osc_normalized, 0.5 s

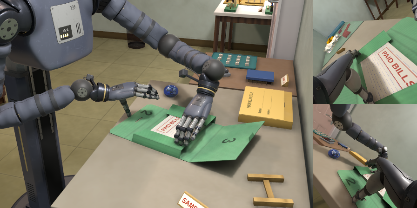R 315 118 814, 44 47 -77, 61 47 64, 96, tips 18 -16 122, 21 106 124, 4 106 125, -13 107 122, -28 104 103. L 524 76 773, 1 -5 -100, 5 100 -5, 96, tips 14 37 104, 21 -130 107, 3 -131 108, -13 -131 104, -31 -125 83. Base. Camera 925 -851 1392, -44 78 -45, 87 50 0

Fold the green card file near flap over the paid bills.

[0.018, 0.008, 0.125, -0.024, -0.036, 0.027, -0.91, -0.017, 0.022, 0.004, 0.000, 0.000, 0.000, 0.000, 0.000, 0.000, 0.000, 0.000, 0.000, 0.000, 0.000, 0.000, 0.000, 0.000, 0.000, 0.000, 0.000, 0.000, -1.00, 0.007, 0.000, 0.000, 0.000, 0.000, 0.000, 0.000, 0.000, 0.000, 0.000, 0.000, 0.000, 0.000, 0.000, 0.000, 0.000, 0.000, 0.000]
